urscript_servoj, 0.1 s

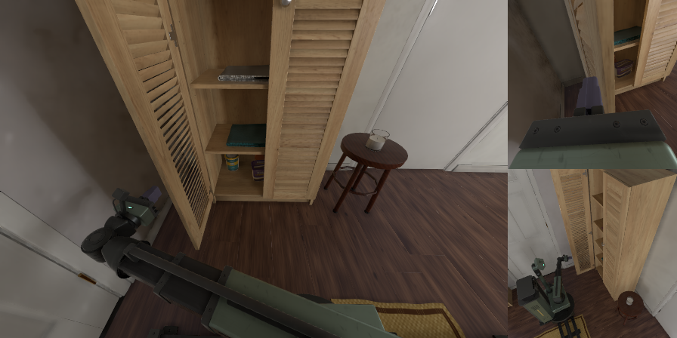R joints -71 92 90 90 86 90, 417 502 542, 96 -26 0, -26 -96 0, 0. Torso joints 72. Camera 40 171 963, 77 1 -64, 1 -100 0
servoj([-1.2370, 0.092, 0.090, 1.5708, 1.5045, 1.5702])
rq_move(255)
set_torso([0.072])

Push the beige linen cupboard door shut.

servoj([-1.1931, 0.100, 0.098, 1.5706, 1.4573, 1.5704])
